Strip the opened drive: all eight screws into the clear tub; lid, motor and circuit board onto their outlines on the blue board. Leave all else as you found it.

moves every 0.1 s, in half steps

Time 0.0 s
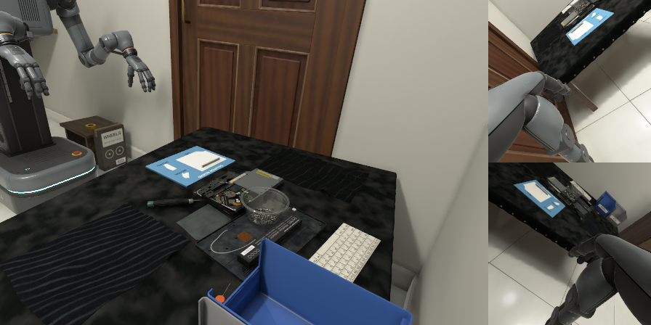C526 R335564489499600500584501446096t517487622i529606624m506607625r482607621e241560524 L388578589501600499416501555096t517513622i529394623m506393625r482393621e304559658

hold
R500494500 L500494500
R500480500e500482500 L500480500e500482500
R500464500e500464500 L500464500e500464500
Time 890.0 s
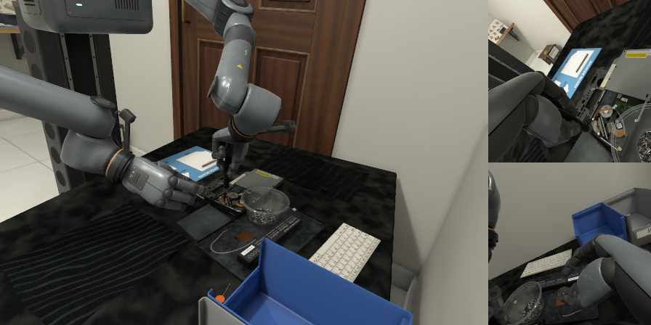C526 R486580376572550548556500417008t517529623i525564625m506544575r487540567e369506351 L501585409491600502538505408007t516466623i524443624m506441624r486457556e498500462

L499504499500546497500
L499506501500520497500
hold
L500502500
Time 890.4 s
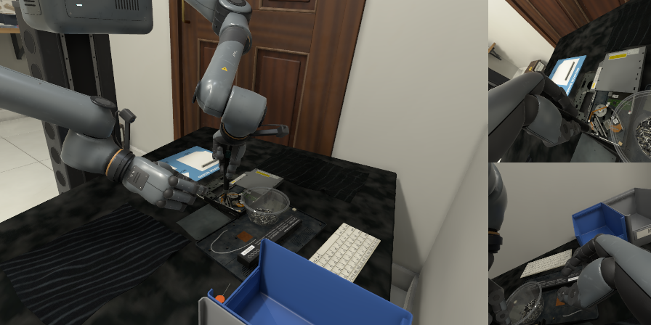C526 R486580377572550548556500417008t517529623i525564625m506544575r487540567e369506351 L500586409493600503525505403007t516466623i524443624m506441624r486457556e497500461

hold
hold
hold
L497496500
L497494500
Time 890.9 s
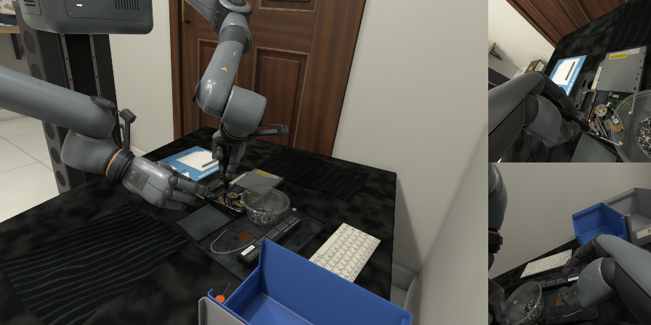C526 R486580377572550549556500417008t517529623i525564625m506544575r487540567e369506351 L500586409493600503525505403007t516466623i524443624m506441624r486457556e497500461

L500498500
L500504500
hold
hold
hold
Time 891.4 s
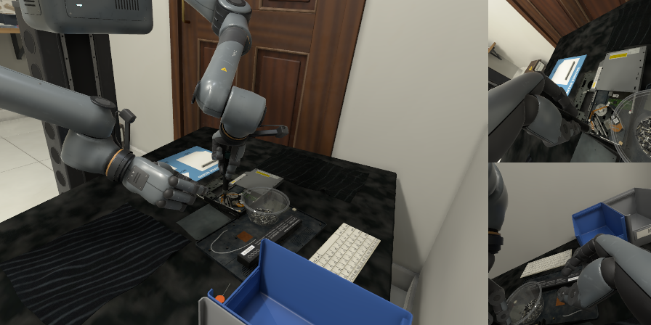C526 R486580377572550549556500417008t517529623i525564625m506544575r487540567e369506351 L500586409493600503525505403007t516466623i524443624m506441624r486457556e497500460

L500496500
L500494500
L500498500
L500504500
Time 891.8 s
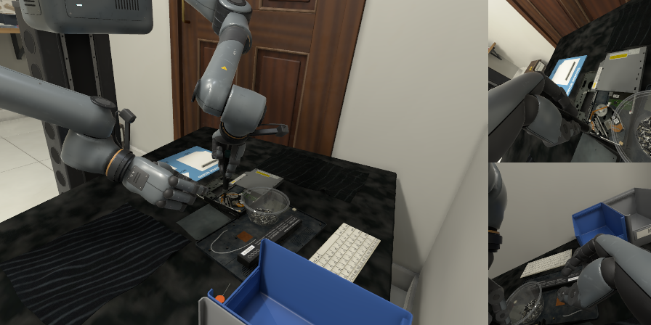C526 R486580377572550548556500417008t517529623i525564625m506544575r487540567e369506351 L500586409493600503525505403007t516466623i524443624m506441624r486457556e497500461

hold
hold
hold
L501496501
L501494501
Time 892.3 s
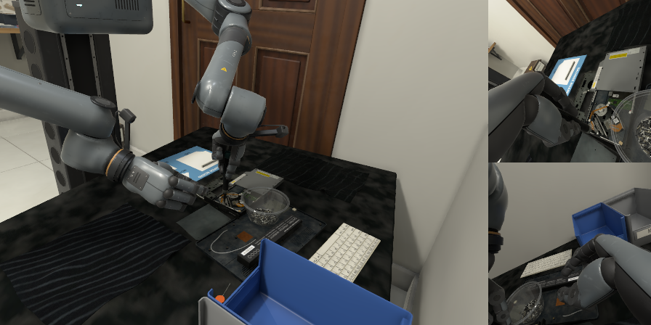C526 R486580376572550548556500417008t517529623i525564625m506544575r487540567e369506351 L500586409493600503525505403007t516466623i524443624m506441624r486457556e497500461

L500498500
L499504501
hold
hold
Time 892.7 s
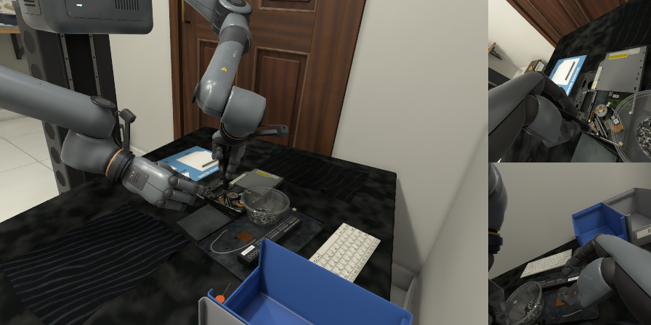C526 R486580376572550548556500417008t517529623i525564625m506544575r487540567e369506351 L500586409493600503525505403007t516466623i524443624m506441624r486457556e497500461

hold
L501496499
L501494499
L500498500
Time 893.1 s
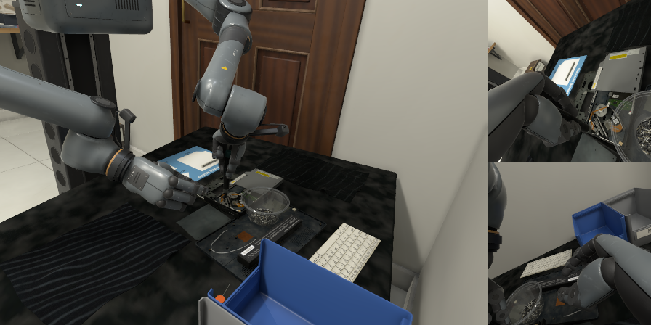C526 R486580376572550548556500417008t517529623i525564625m506544575r487540567e369506351 L500585409493600503525505403007t516466623i524443624m506441624r486457556e497500461

L500504500
hold
hold
hold
L499496501
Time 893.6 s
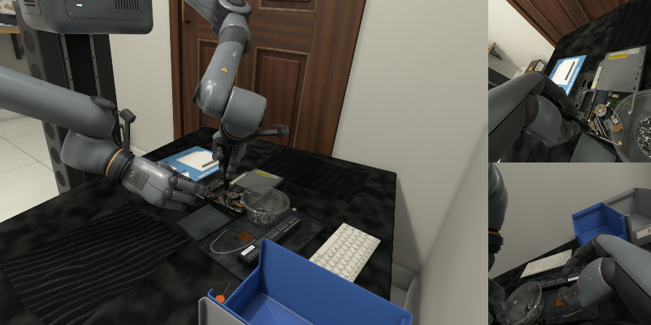C526 R486580376572550548556500417008t517529623i525564625m506544575r487540567e369506351 L500586409493600503525505403007t516466623i524443624m506441624r486457556e497500460

L499494501
L500498500
L500504500
hold
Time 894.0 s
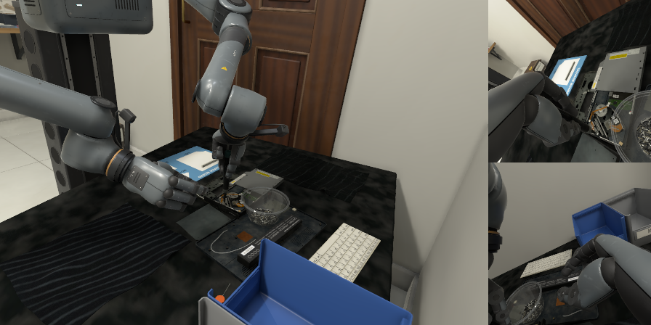C526 R486580377572550548556500417008t517529623i525564625m506544575r487540567e369506351 L500586409493600503525505403007t516466623i524443624m506441624r486457556e497500461

hold
hold
L500502500500482500500
L500504503500458500500
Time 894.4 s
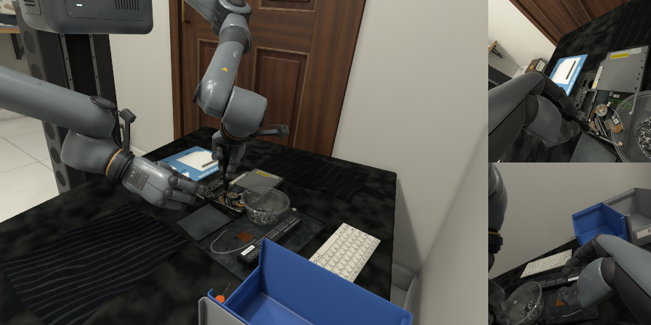C526 R486580376572550548556500417008t517529623i525564625m506544575r487540567e369506351 L500586409493600503531505405007t516466623i524443624m506441624r486457556e497501461

L499502504500428500500
L500502506500404500500e530506549
L499502507500394500500
L497502506500390500500
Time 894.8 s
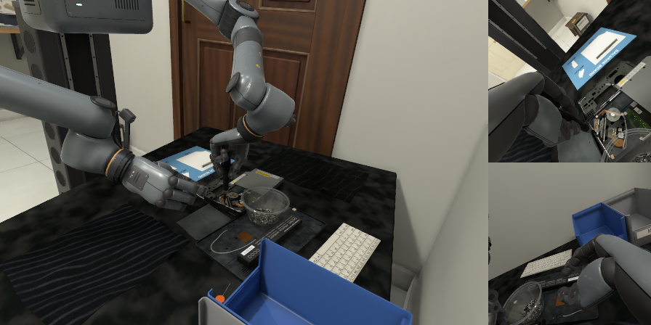C526 R486580376572550549556500417008t517529623i525564625m506544575r487540567e369506351 L500586410493600498582504443007t516466623i524443624m506441624r486457556e503502471

L496500504500390500500e541512607
L494500503500390500500
L493500501500392500500
L492500500500392500500e514500612
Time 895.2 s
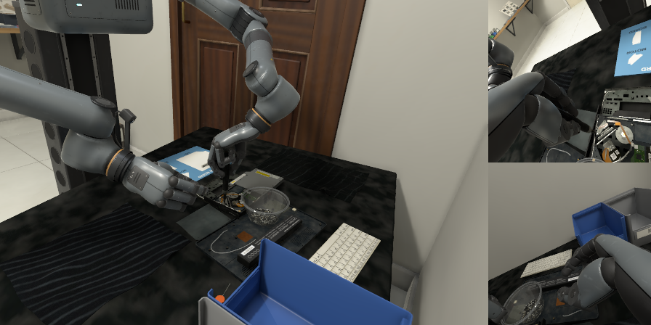C526 R486580377572550549556500417008t517529623i525564625m506544575r487540567e369506351 L499586410498600494598503521007t516466623i524443624m506441624r486457556e509505495

L493500499499398499500
L491500497499406499500
L494500497497414500500
L497500497497420500500
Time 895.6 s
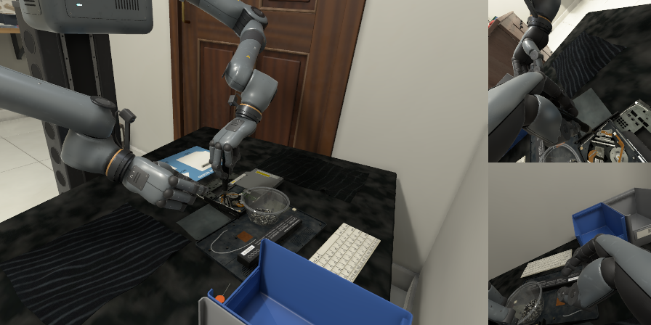C526 R486580377572550549556500417008t517529623i525564625m506544575r487540567e369506351 L497586409503600494560503580007t516466623i524443624m506441624r486457556e510504512

L500500497497424500500e461550554
L503500500499424499500
L503500500499418499500
L500500500500408497500
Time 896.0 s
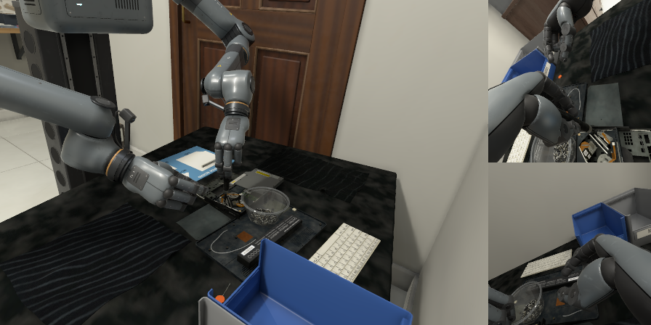C526 R486580377572550548556500417008t517529623i525564625m506544575r487540567e369506351 L498585409505600496505504600007t516466623i524443624m506441624r486457556e499518522

L499500499500398497500
L497500497499392496500t506465483m500521488
L497500494500390494500
L497500494501390496500
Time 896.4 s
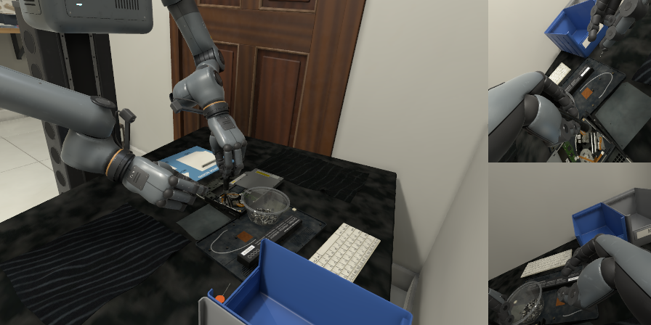C526 R486580377572550548556500417008t517529623i525564625m506544575r487540567e369506351 L498585408507600501433504574007t517466623i524443624m506441624r486457556e474538517

L499500496503390497500e424538403
L500500497503388497500e455516394
L501496496501400496500
L501490496501424496500
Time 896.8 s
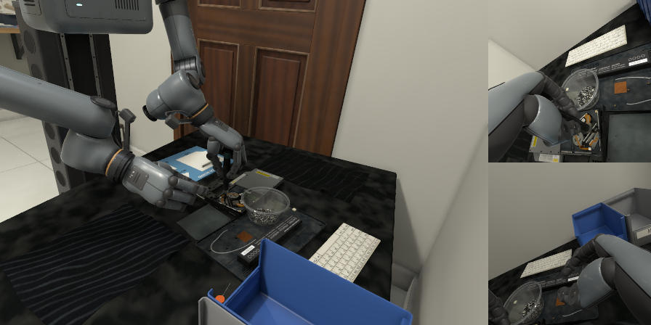C526 R486580376572550548556500417008t517529623i525564625m506544575r487540567e369506351 L499585407504600505401504512007t517466623i524443624m506441624r486457556e462543496

L500486500501470499500
L500488503501538501500e527498538
L500496506501590504500e546498590
L500500506500608506500
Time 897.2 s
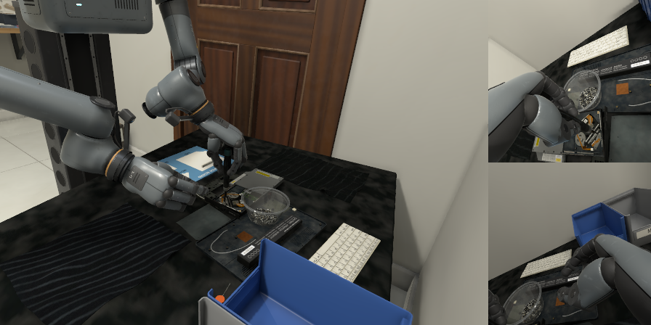C526 R486580376572550548556500417008t517529623i525564625m506544575r487540567e369506351 L499583407504600506402503521007t517466623i524443624m506441624r486457556e465542500

L500498503500612506500
L500498500499612504500
L503498500497612506500e591440573
L504498501496612507500
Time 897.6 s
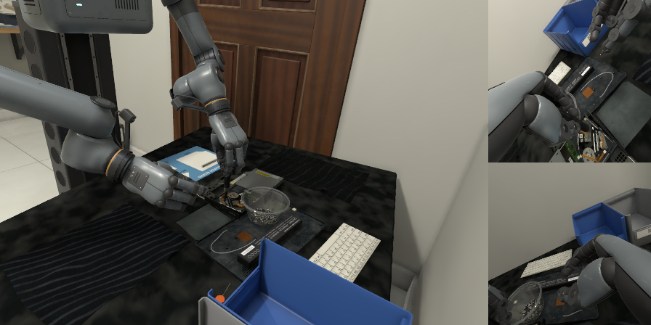C526 R486580377572550549556500417008t517529623i525564625m506544575r487540567e369506351 L499583408505600503450500586007t517466623i524443624m506441624r486457556e480534519

L506498503494608506500
L506498503494598506500
L506496500496588504500
L501496499496586504500
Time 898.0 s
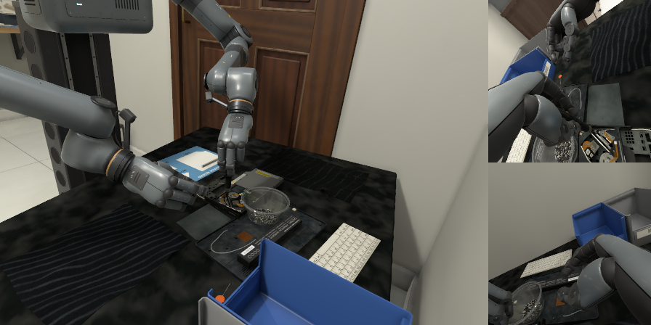C526 R486580377572550548556500417008t517529623i525564625m506544575r487540567e369506351 L499584409503600498514502599007t517466623i524443624m506441624r486457556e502515520

L491496494496588504500
L493496496496590504500
L497498500497594506500
L500498503497598506500
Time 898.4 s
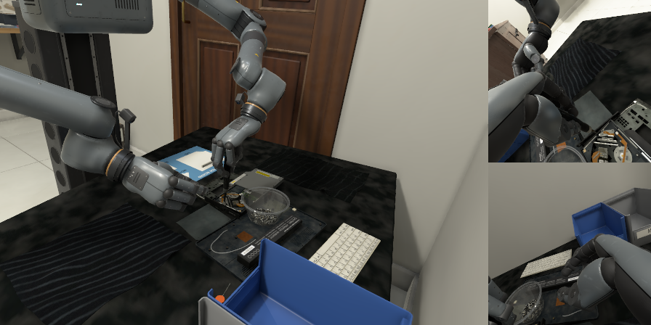C526 R486580377572550548556500417008t517529623i525564625m506544575r487540567e369506351 L499585409499600495577504563007t517466623i524443624m506441624r486457556e509506506

L504498501494606506500
L506498503496610504500
L506498500496614504500
L503498497497612503500e471476373
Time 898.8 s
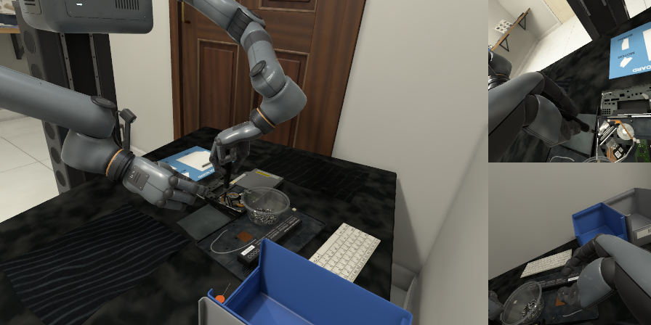C526 R486580377572550548556500417008t517529623i525564625m506544575r487540567e369506351 L500585409492600496599507488007t517466623i524443624m506441624r486457556e506505483

L501498496497612503500
L503498497497612500500e457478404
L499500499497612497500
L500500497497600497500
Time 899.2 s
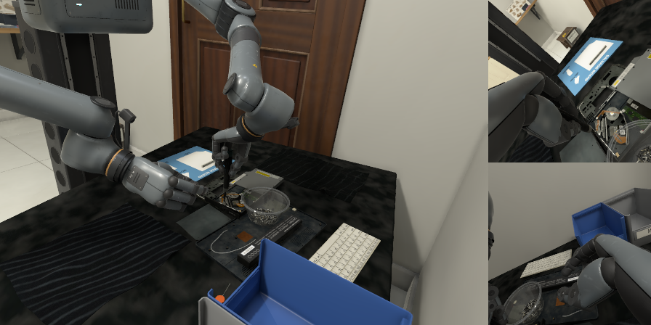C526 R486580376572550548556500417008t517529623i525564625m506544575r487540567e369506351 L501585409490600501557506418007t517466623i524443624m506441624r486457556e498501463

L499504499497570497500
L497506500497540497500
L497504500500516497500
L500502500
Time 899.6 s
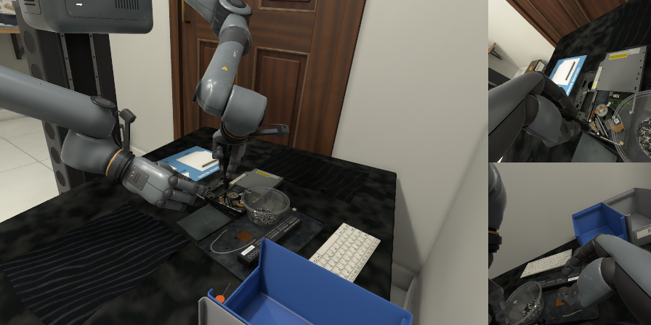C526 R486580377572550548556500417008t517529623i525564625m506544575r487540567e369506351 L500586409493600503525505403007t517466623i524443624m506441624r486457556e497501461

L500502500
hold
hold
L499496499
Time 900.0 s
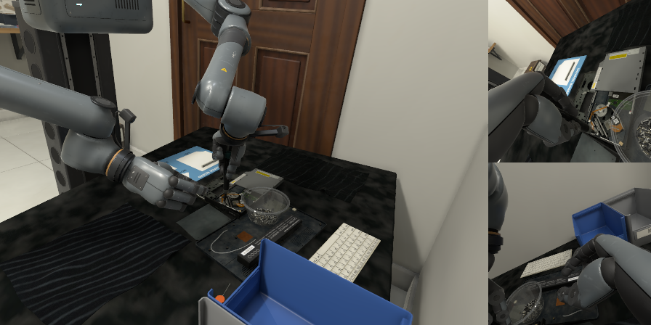C526 R486580377572550549556500417008t517529623i525564625m506544575r487540567e369506351 L500586409493600503525505403007t517466623i524443624m506441624r486457556e496501461

L500494497
L501498499
L500504500
hold
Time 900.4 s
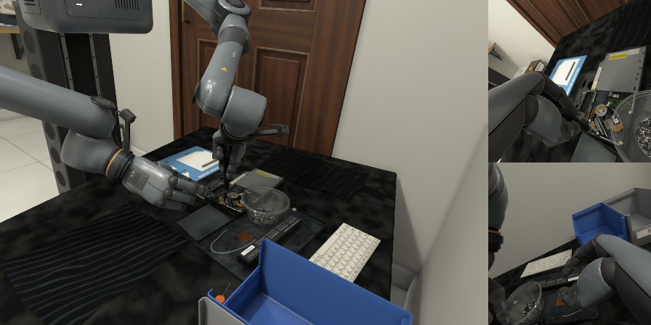C526 R486580377572550549556500417008t517529623i525564625m506544575r487540567e369506351 L500586409493600503525505403007t517466623i524443624m506441624r486457556e496501460

hold
hold
L501496501
L501494501
L500498500
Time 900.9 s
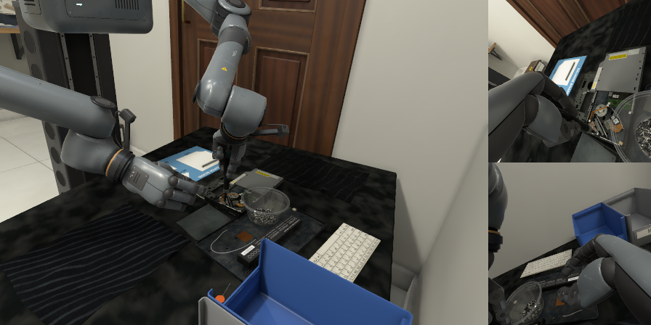C526 R486580376572550548556500417008t517529623i525564625m506544575r487540567e369506351 L501585409493600503525505403007t517466623i524443624m506441624r486457556e496501461

L500504500
Lt504465483
hold
hold
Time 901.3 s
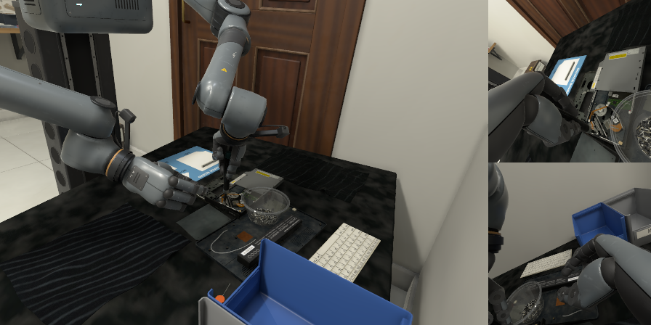C526 R486580376572550548556500417008t517529623i525564625m506544575r487540567e369506351 L501586409493600503525505403007t517466623i524443624m506441624r486457556e496501460

L499502501499482501500e507496504
L499504504497458500500
L500502506499428499500
L499502504500406500500
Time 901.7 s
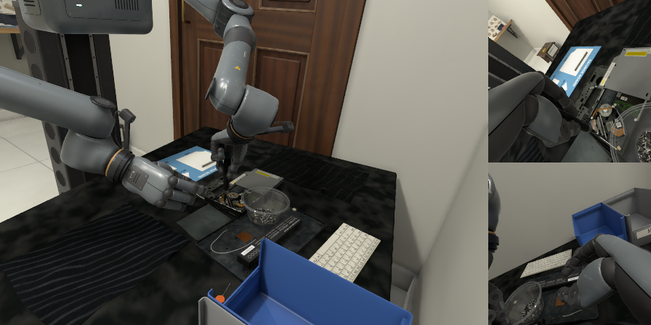C526 R486580376572550548556500417008t517529623i525564625m506544575r487540567e369506351 L500586409493600500554503416007t516466623i524443624m506441624r486457556e499501464

L497502506501394501500e535512568
L497502506500392500500
L496502504500392500500
L494500503500392500500e531512614
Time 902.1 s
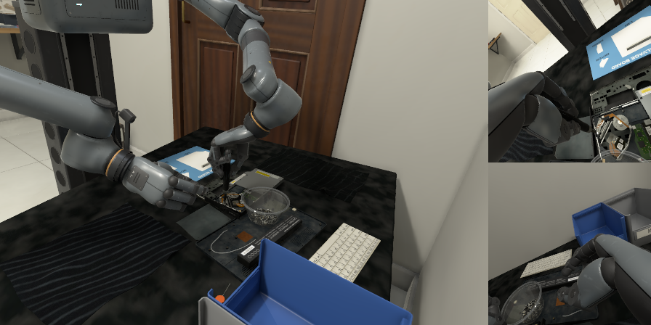C526 R486580377572550549556500417008t517529623i525564625m506544575r487540567e369506351 L499586410496600495598503480007t516466623i524443624m506441624r486457556e507504482

L493500501500392500500
L492500500500392500500
L493500499499400499500e505496598
L493500496499408499500
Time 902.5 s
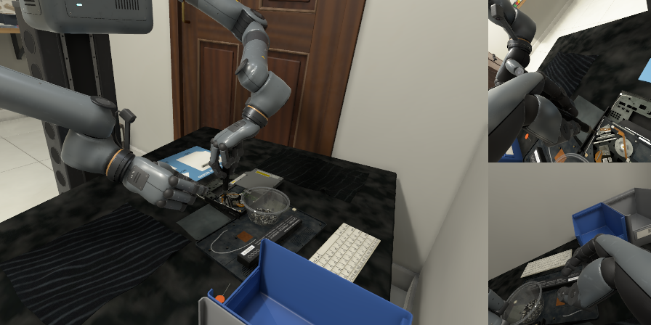C526 R486580377572550549556500417008t517529623i525564625m506544575r487540567e369506351 L498586410501600494583502555007t516466623i524443624m506441624r486457556e510505505

L494500497499412499500
L497500497497416500500e479524561
L499500499497420500500
L501500499499420499500
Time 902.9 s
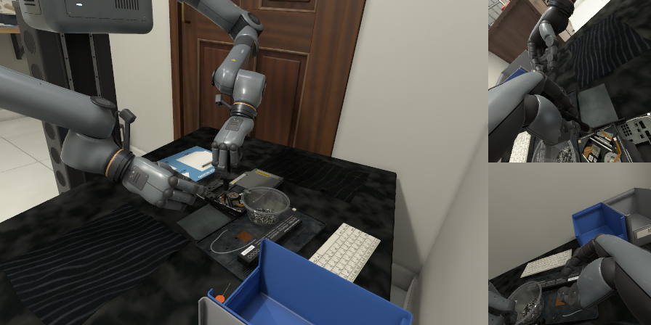C526 R486580377572550549556500417008t517529623i525564625m506544575r487540567e369506351 L498586409504600495534503594007t516466623i524443624m506441624r486457556e506509518

L501500499497416497500e411598539
L500502500499404496500
L499500499500392497500
L499500496500390497500
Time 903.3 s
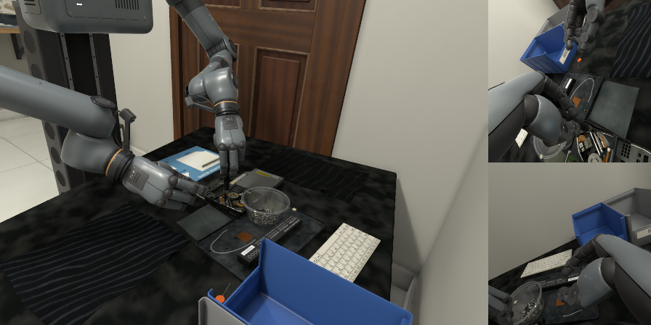C526 R486580377572550548556500417008t517529623i525564625m506544575r487540567e369506351 L498585408506600499466503594007t516466623i524443624m506441624r486457556e484531522

L499500496501390496500e393572437
L499500496501390496500
L499500496501390496500e430532403
L500500497503392497500e459510396
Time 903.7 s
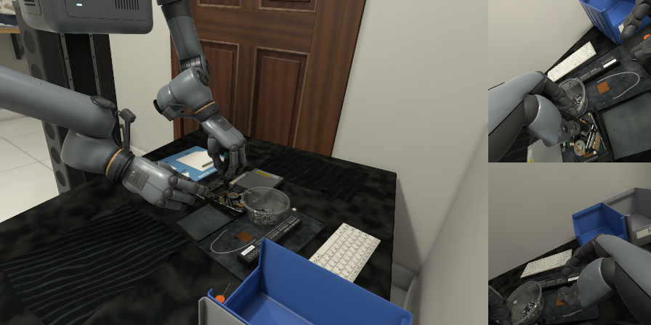C526 R486580377572550548556500417008t517529623i525564625m506544575r487540567e369506351 L499585407505600504408503539007t516466623i524443624m506441624r486457556e465542506

L500496497503402497500
L500490497503426497500
L500486500501476499500
L500490503501544501500e529500545
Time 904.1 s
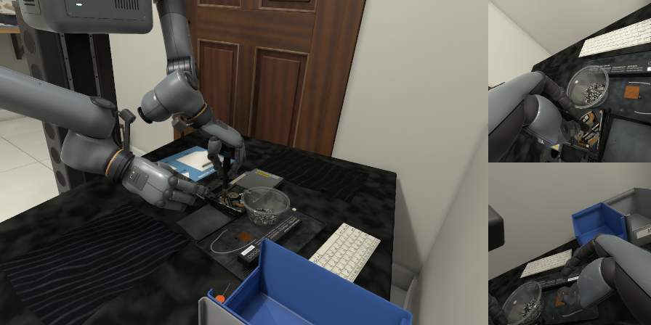C526 R486580376572550549556500417008t517529623i525564625m506544575r487540567e369506351 L499583407503600506401504488007t516466623i524443624m506441624r486457556e459542491

L499496507501592501500e545500594
L499498507500608503500
L500500503499610504500
L500500500499612504500
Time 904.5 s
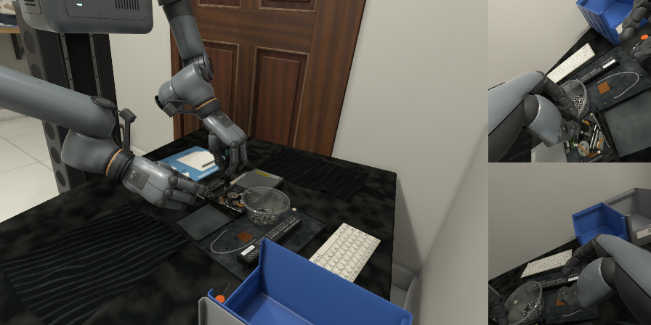C526 R486580377572550549556500417008t517529623i525564625m506544575r487540567e369506351 L499583408506600505414502551007t516466623i524443624m506441624r486457556e471540512

L501498501499612504500e594440573
L504498504499612504500
L506498503496606504500
L504498501496596504500
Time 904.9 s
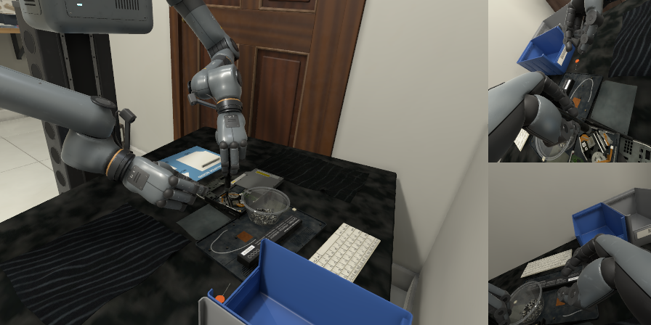C526 R486580377572550548556500417008t517529623i525564625m506544575r487540567e369506351 L499584409506600499489502599007t516466623i524443624m506441624r486457556e492525522

L504496499496588504500
L501496499497586503500
L496496496499586504500
L494496497499588504500
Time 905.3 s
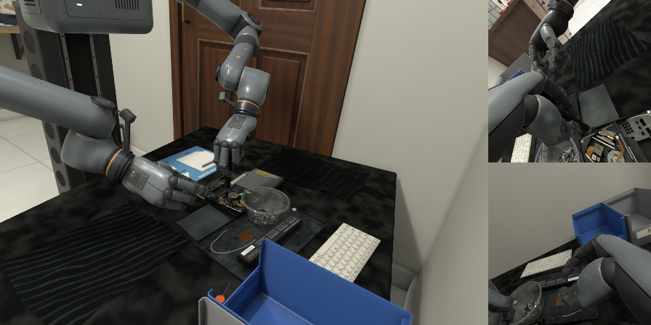C526 R486580377572550548556500417008t517529623i525564625m506544575r487540567e369506351 L499584409503600496551502586007t516466623i524443624m506441624r486457556e508507515

L497496500497594506500
L501498501497598506500
L504500501496604504500
L504500501497608503500
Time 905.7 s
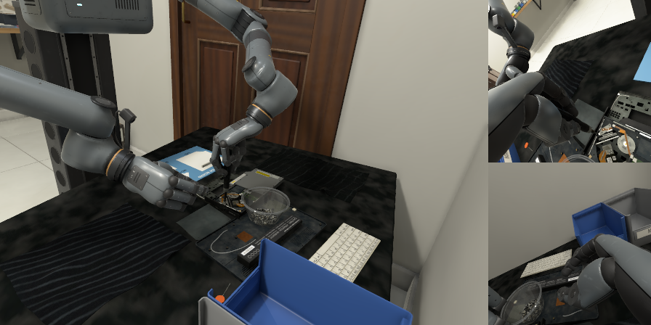C526 R486580377572550548556500417008t517529623i525564625m506544575r487540567e369506351 L499584409497600494592505539007t516466623i524443624m506441624r486457556e509505497

L504498499497612503500
L503498497497612503500e472478374
L503498497499612501500
L503498497499612499500e460478401
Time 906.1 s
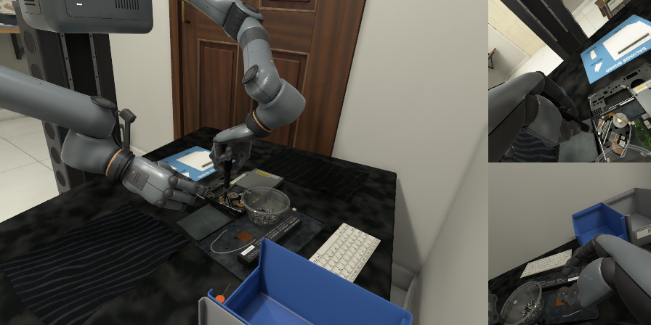C526 R486580376572550548556500417008t517529623i525564625m506544575r487540567e369506351 L500585409492600496591506459007t516466623i524443624m506441624r486457556e503502473

L500500497499612499500
L500500497499600499500
L497502497500572497500
L497506497500542497500
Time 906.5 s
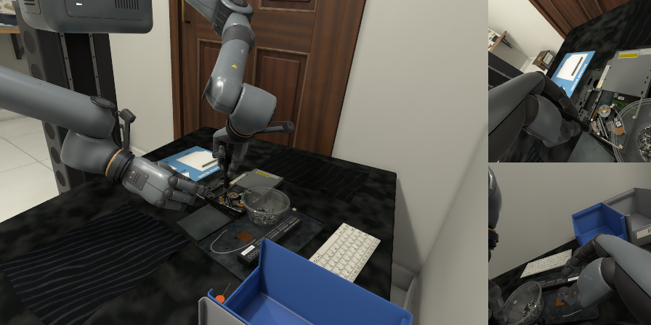C526 R486580376572550548556500417008t517529623i525564625m506544575r487540567e369506351 L501585409492600502533505406007t516466623i524443624m506441624r486457556e497500462

L499506499499518499500
hold
L500502500
hold
